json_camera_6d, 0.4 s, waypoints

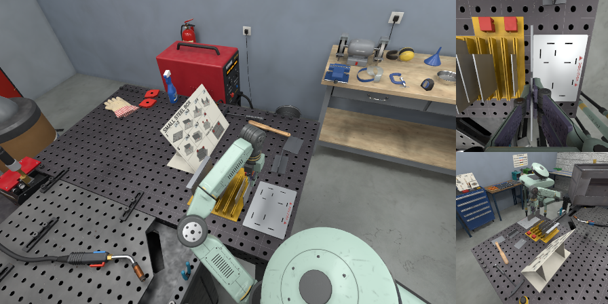R 98 115 1025, 6 69 73, 92 25 -31, 3. Base. Camera 1001, -7 -69 -72
{"arm": {"position": [0.098, 0.115, 1.025], "rotation": [0.396, -0.683, 0.614, 0.916, 0.252, -0.311], "gripper": 0.003}, "base": [0.000, 0.000, 0.000]}

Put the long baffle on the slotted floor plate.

{"arm": {"position": [0.170, 0.162, 1.028], "rotation": [0.398, -0.681, 0.614, 0.915, 0.248, -0.318], "gripper": 0.000}, "base": [0.000, 0.000, 0.000]}
